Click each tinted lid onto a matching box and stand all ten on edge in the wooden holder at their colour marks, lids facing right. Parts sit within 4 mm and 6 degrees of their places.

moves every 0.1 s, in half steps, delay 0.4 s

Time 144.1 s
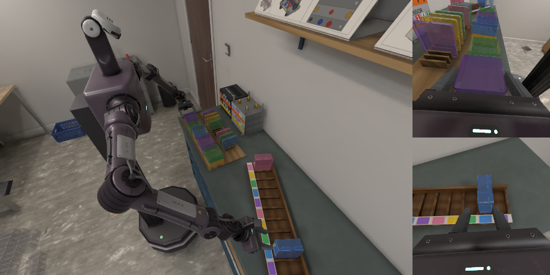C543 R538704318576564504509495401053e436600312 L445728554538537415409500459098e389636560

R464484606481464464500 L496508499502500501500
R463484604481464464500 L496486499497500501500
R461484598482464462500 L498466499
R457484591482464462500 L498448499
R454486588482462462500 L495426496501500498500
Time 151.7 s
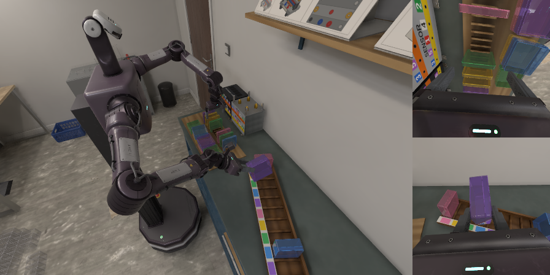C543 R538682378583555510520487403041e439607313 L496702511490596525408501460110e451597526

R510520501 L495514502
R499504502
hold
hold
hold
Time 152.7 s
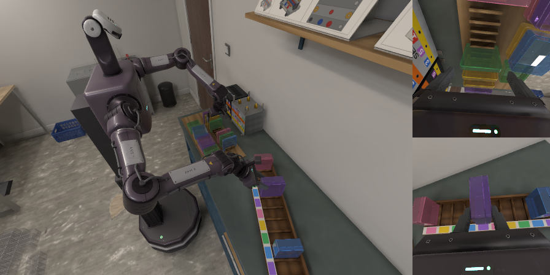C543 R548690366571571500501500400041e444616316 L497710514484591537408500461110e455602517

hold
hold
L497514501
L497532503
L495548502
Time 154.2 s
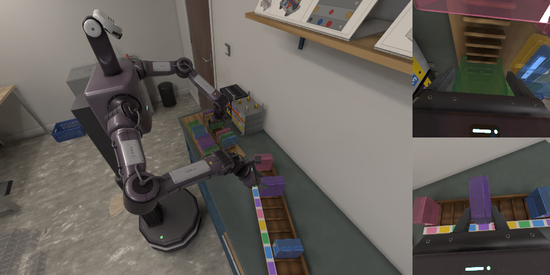C543 R548690366571571500501500400041e444616316 L497725514484592537408500461098e456614512

R508522503501500498500 L496454501
R508540503 L496422501
R506552500e514532515 L497398503498500499500e493428525
R504558501e515534516 L495388509487500495500e478414556
R502556501 L490394516474502489500e449416590
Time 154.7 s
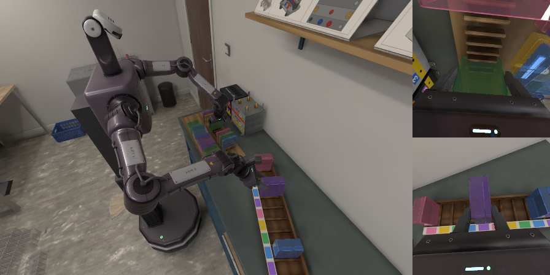C543 R549692366571571500501500400041e444618317 L497722514484592537408500461098e456610515

R501546503 L472428526460502481500e416436623
R501534504 L454468533450502478500e388470636
R502524505 L444492531445502476500
R508516501 L442502526444502473500
R507514498 L438506518444502473500
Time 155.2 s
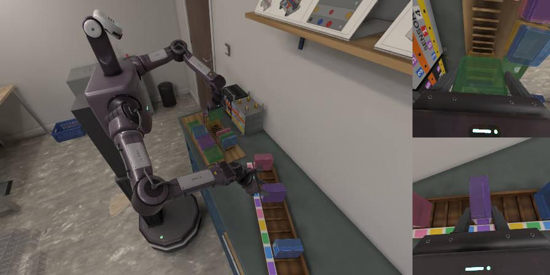C543 R552707366571571501501500400041e447626321 L496695516491597524407501462098e443589536

R501516498 L431508514442502473500
R498518499 L424512511442502471500
R496514501 L418518511444502472500
R496508499 L419532507446502474500e397548502
R496504499 L424550505447502475500
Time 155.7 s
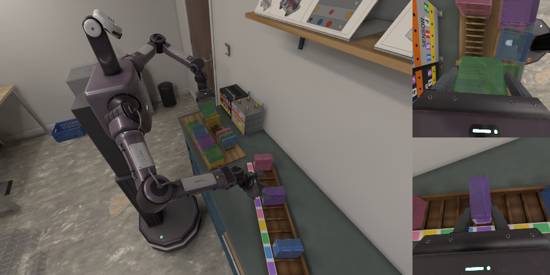C543 R554713367571570500501500400041e448631323 L481694523515595472407504463098e401596565

R498504499 L437568497453502477500
L457578491461502480500
L476572491475502487500
L489558494e538546494
L498534495e517528495
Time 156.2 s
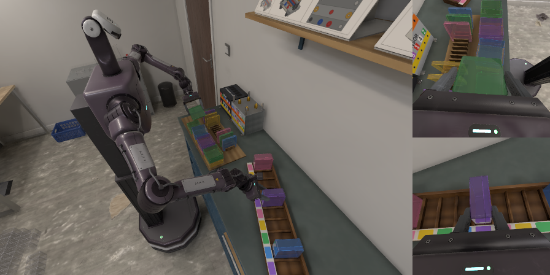C543 R553716366571570500501500400041e449632324 L460704525534562430408508462098e378608567

hold
hold
L501498498500500500500
hold
hold
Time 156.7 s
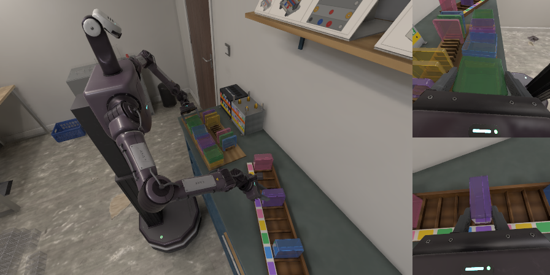C543 R553716367571570500501500400041e449632324 L455719523538548421408509462098e385616567

hold
hold
hold
hold
R498500499500500500510 L499510497
R498500499500500500504 L499524497498500499500
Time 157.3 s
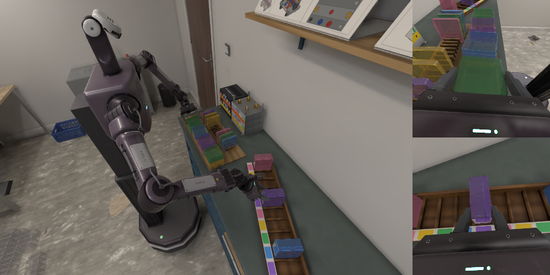C543 R553716367571570500501500400041e449632324 L455719523538548421408509462098e385616567

L499524497
L500518500
L500508506
L503502510
L503504510495500502500
R496496499 L501508504489500507500
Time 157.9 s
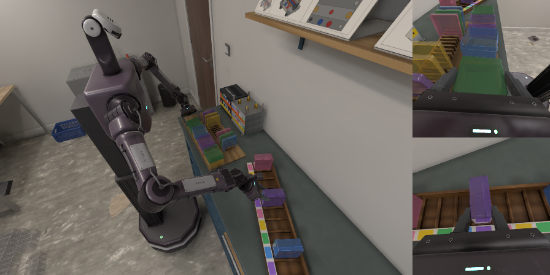C543 R553716367571570500501500400048e449632324 L455724523538547420408509462098e388620566

R483484500 L499510502485500505500
R468470501 L499512502486500503500
R450452503498496495500 L496516501492500504500
R436442511496490488515 L496518499501500503500
R431448533489478477500 L496520499
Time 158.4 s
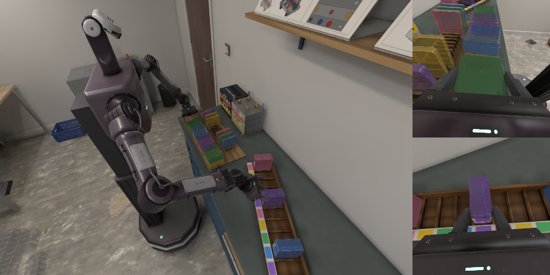C543 R552716367571570501501500400045e448631323 L456726525536543417408503461098e391624564

R433460557484468469500 L496524499504500501500
R440470568481464464500 L496528501506500502500
R449476571480462461500 L496530501
R454480570479460458500 L496530501
R454482569479460457500 L496526501
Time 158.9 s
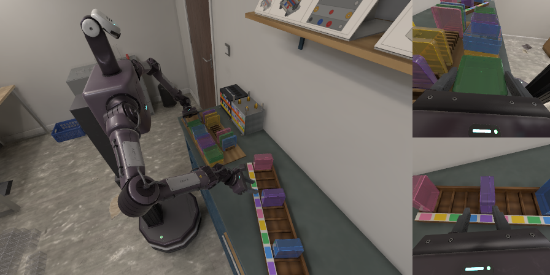C543 R533702376582556509519489402053e441619316 L456728525535541416408500462098e393628563

R454482569479460457500 L496508501502498501500
R457484567479460458500 L496488501498498499500
R453484566479460458500 L496468499
R448482562479458457500 L496448499499500497500
R446484557479458457500 L492426497
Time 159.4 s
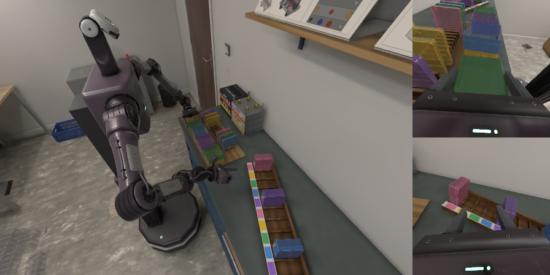C543 R521697392590530531541462417060e438628317 L456728525535541416408500462098e393628563

R448486556481460459500 L498406495
R449486558481460459500e513512511 L506390489500496500500
R449490560481460459500 L514384478498492499500
R446490561480460461500 L528394457498490499500
R442490562480460461500 L543412434500490500500
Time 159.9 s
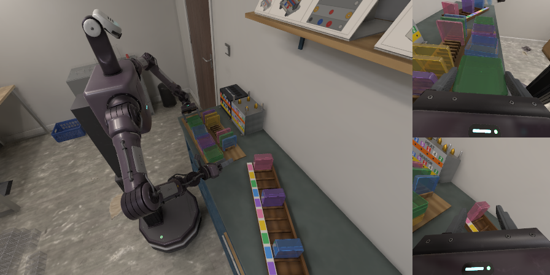C543 R508693409579505561547430446060e437634320 L456713525536541416408500461098e385616567

R444490563480460461500 L556440416500488500500
R446492568480460461500 L567466403498486499500
R449494577480460461500 L569484397498486499500e559512506
R453494585481462464500 L568492399500488500500e575514503
R465494587484468469500 L563492408501490498500
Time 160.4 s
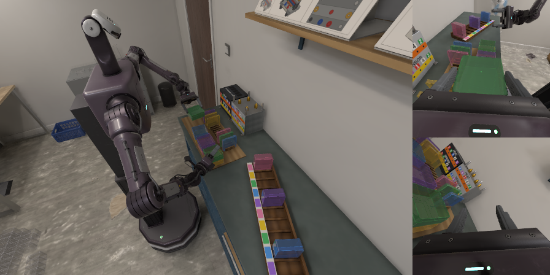C543 R493691427550495587529407477060e441635322 L466687511544541420412500452098e373608567

R479498584485476476500 L551494416500492500500
R492498569492486487500 L538496435500494500500
R500498549 L524498456500496500500
R502500524 L512498479
R500498506
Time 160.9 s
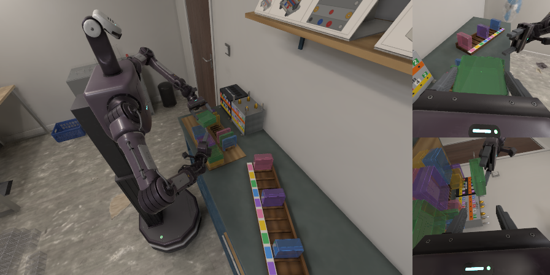C543 R484690450519499598502400499060e449638328 L484684485552540424418500443098e391612567

R498498499
hold
L498500499
hold
R499500497
